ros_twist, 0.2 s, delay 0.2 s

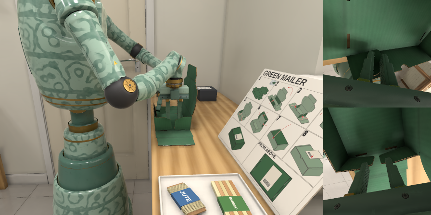R 380 -149 71, 0 0 -100, 99 -13 0, 32. L 349 38 45, -27 -46 -84, -12 -86 50, 13. Base. Camera 188 -922 346, 17 94 -29, 98 -18 0

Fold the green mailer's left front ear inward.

right_twist: {linear: {x: 0.000, y: 0.000, z: 0.000}, angular: {x: 0.00, y: 0.00, z: 0.00}}
right_gripper: {position: 0.034}
left_twist: {linear: {x: 0.108, y: 0.113, z: 0.101}, angular: {x: -0.20, y: -0.18, z: 0.18}}
left_gripper: {position: 0.013}
cmd_vel: {linear: {x: 0.000, y: 0.000}, angular: {z: 0.00}}
